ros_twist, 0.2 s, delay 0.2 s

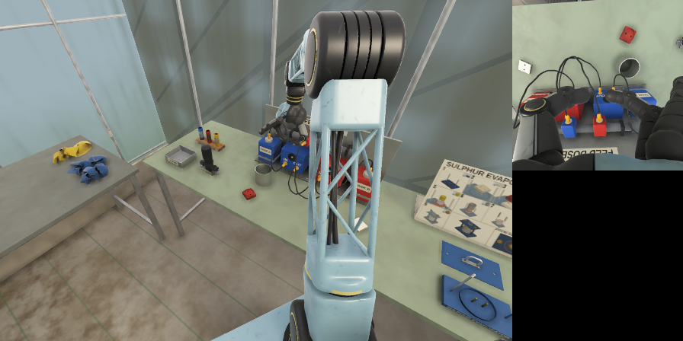R 691 -268 1184, 0 2 -100, 89 46 1, 24, tips 0 -25 157, 30 124 157, 0 23 160, -30 125 156. Base. Head -23 41. Camera 18 170 1705, 70 -30 -65, -39 -92 0

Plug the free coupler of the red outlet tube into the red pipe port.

finished: true
